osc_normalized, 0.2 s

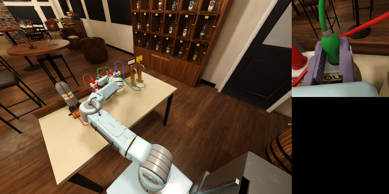R 815 -152 1018, 97 25 -1, 25 -97 0, 21. Base. Camera -1 124 1469, 52 -54 -67, -72 -70 0

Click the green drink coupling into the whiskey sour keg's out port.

[0.002, -0.005, -0.013, 0.005, 0.004, -0.002, 0.09, 0.000, 0.000, 0.000]
